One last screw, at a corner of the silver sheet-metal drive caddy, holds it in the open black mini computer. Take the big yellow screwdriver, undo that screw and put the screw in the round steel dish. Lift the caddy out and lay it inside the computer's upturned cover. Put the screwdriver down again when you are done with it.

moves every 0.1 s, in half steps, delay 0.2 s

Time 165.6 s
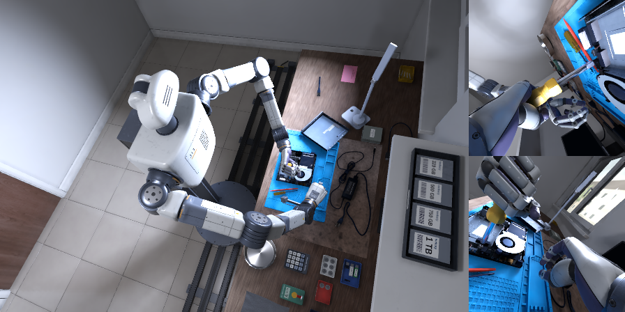C562 R541838363521592532551462577007t515536625i524557626m506557625r490540566l479539559e477740300 L526819377582515445556494583000t508445614i519467595m505462567r491465562l478464556e479760487

L505500524500440498500e365590487
L504500528500438498500m501497494r498496496l500497497e377580471
L502502528502436500500m502497493r498496495l500497496e404566460
L500502528502428500500t504479487m503498491r498497495
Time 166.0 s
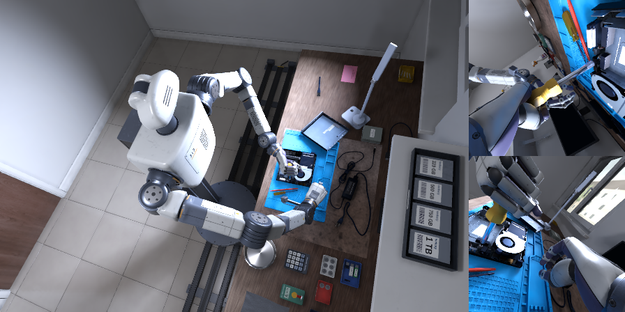C562 R541838363521592532551462577007t515536625i524557626m506557625r490540566l479539559e477740300 L527819383597515482519495598000t508445614i519467595m505462568r491465562l478464556e456776485

L496502531502420500500m503499490r500497494
L488502534502414500500r501497494l501497495e469558415
L484502532502410500500m502499490r502496494l502496495e517546413
L481502529502410500500e544538404
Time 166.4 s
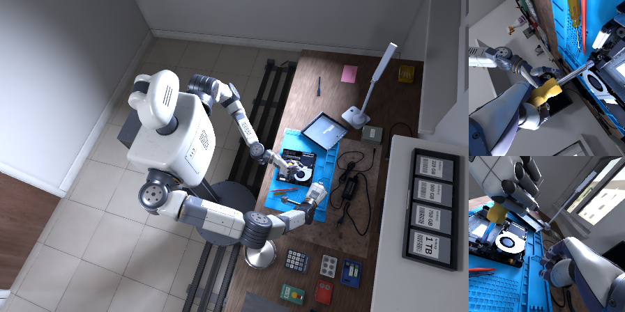C562 R541838363521592532551462577007t515536625i524557626m506557625r490540566l479539559e477740300 L527819390596515525476494597000t508445614i519467595m506462567r489466561l478464556e445785476

L479502525502412500500e535538391
L476502519502424500500e517532397
L477502513502438500500e503524411
L485502508502462500500
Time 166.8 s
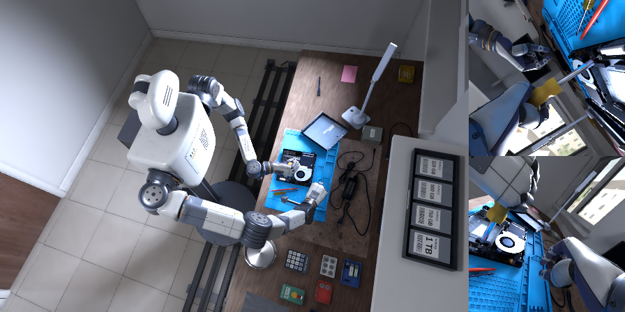C562 R541838363521592532551462577007t515536625i524557626m506557625r490540566l479539559e477740300 L523819397566516573427494568000t508445614i519467595m506462567r491466561l478464556e449793458

L493502505502482500500
L498502502
hold
hold
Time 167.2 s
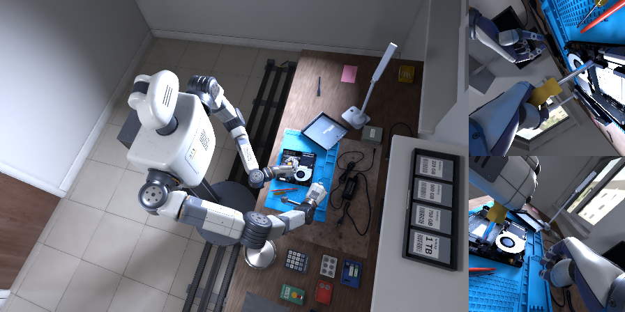C562 R541838363521592532551462577007t515536625i524557626m506557625r490540566l479539559e477740300 L519819399548516586413494549000t508445614i519467595m506462567r491466561l478464556e450796446

L500494500e519496506
L502486500502504500500e536490516
L510484497502520500500e537482540
L515490492500542500500e529476567
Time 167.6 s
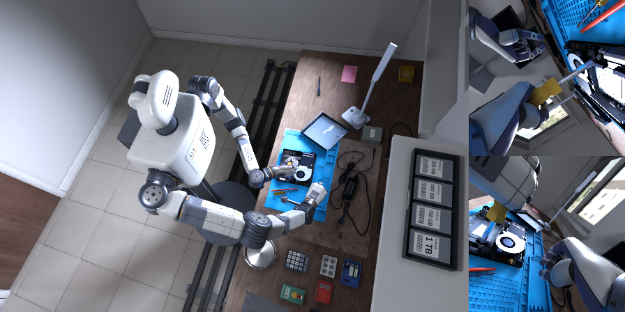C562 R541838363521592532551462577007t515536625i524557626m506557625r490540566l479539559e477740300 L519819399548515586413494549000t508445614i519467595m506462567r491466561l478464556e451796446

L522496483500570500500e531458603
L525498477500592500500e544434627
L522498469500604500500e557412636
L518500465498606500500
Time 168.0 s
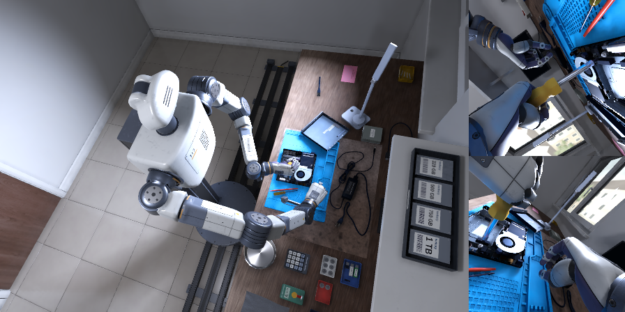C562 R541838363521592532551462577007t515536625i524557626m506557625r490540566l479539559e477740300 L524817396574515566434494575000t508445614i519467595m506462567r491466561l478464556e457791458

L511500460498606500500
L505500459498606502500
L498500466500594502500e556412547
L493502475502578502500e569420521
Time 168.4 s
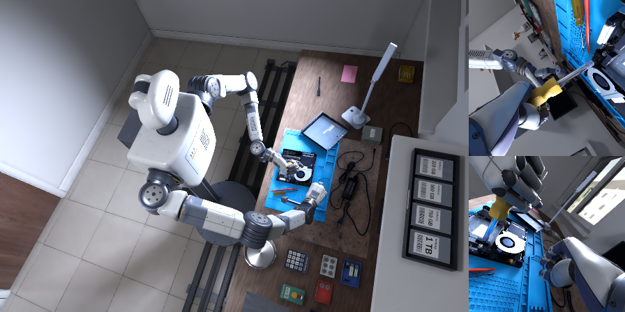C562 R541838363521592532551462577007t515536625i524557626m506557625r490540566l479539559e477740300 L528817386599514502499494600000t508445614i519467595m506462567r491466561l478464556e468774481

L493502477502568502500e579428500
L493502477500568502500e585430483
L489502477500570502500e589430467
L485502478502572502500e590432450
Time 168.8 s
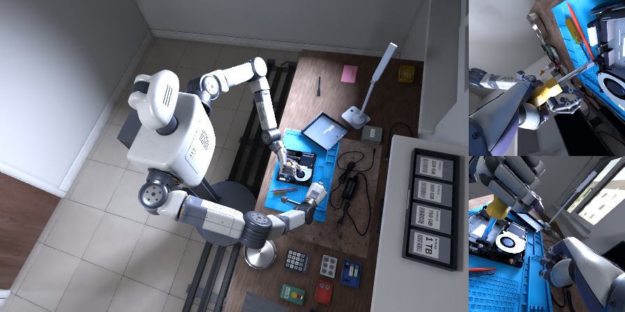C562 R541838363521592532551462577007t515536625i524557626m506557625r490540566l479539559e477740300 L525817378584514447554494584000t508445614i519467595m506462567r491466561l478464556e485755486

L479500476502582502500e596438427
L471500475500596502500e596446401
L465500482502606502500e583466389
L462500487502608502500e563492379
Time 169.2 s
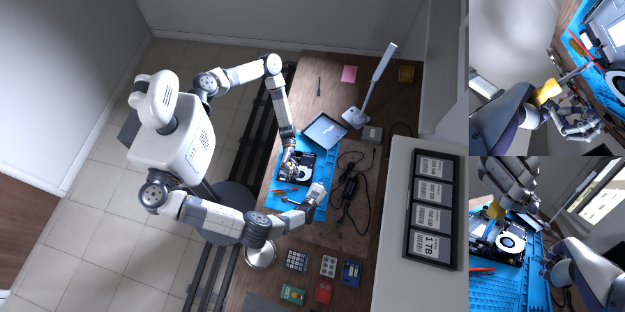C562 R541838363521592532551462577007t515536625i524557626m506557625r490540566l479539559e477740300 L520817373545514412589494544000t508445614i519467595m506462567r491466561l478464556e502743474

L461500495502610500500e543516378
L458502501502608500500
L464500505502594500500
L472498505502574502500e507524398
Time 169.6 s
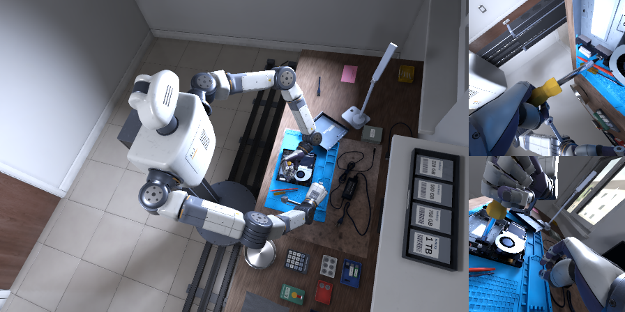C562 R541838363521592532551462577007t515536625i524557626m506557625r490540566l479539559e477740300 L511817371484515402598494483000t508445614i519467595m506462567r491466561l478464556e511743457

L484498504502546502500e500520437
L492500501502522500500
hold
hold
